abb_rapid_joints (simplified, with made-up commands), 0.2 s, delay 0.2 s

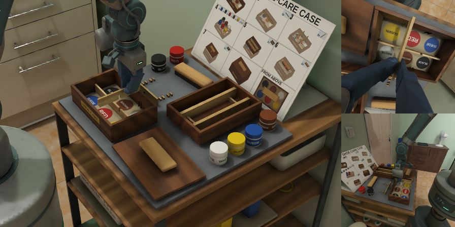R joints 43 25 122 5 32 3, 364 -298 101, 4 3 -100, 77 63 5, 4. Torso joints 167. Base. Camera -856 -491 1035, 77 5 -64, 7 -100 0
MoveAbsJ [43.3,24.9,122.5,5.0,32.1,3.0], v10, fine, tool0;
g_MoveTo 3.6;
Set_torso [166.6];
Set_base [0.0,0.0,0.0];

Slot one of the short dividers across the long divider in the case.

MoveAbsJ [43.1,27.5,122.9,5.5,29.1,2.6], v100, fine, tool0;
g_MoveTo 0.0;
Set_base [0.1,0.0,0.0];
